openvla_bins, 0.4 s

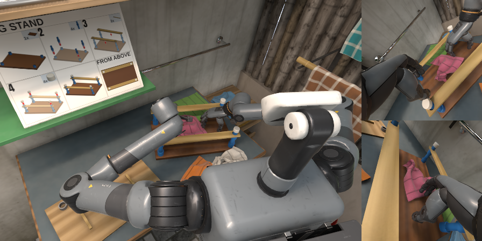R 154 33 1197, -6 70 71, -92 -32 23, 59, tips 17 9 123, 27 84 124, 6 85 124, -16 85 121. L -42 7 1008, -6 63 77, -7 77 -63, 45, tips 17 -16 123, 26 -77 125, 6 -78 124, -15 -78 121. Base. Camera 1730, 7 -70 -71

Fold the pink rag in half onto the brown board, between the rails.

105 138 131 128 125 127 158 128 128 128 128 128 128 128 128 128 128 128 128 128 128 128 128 128 128 120 128 128 128 128 128 128 128 128 128 128 128 128 128 128 128
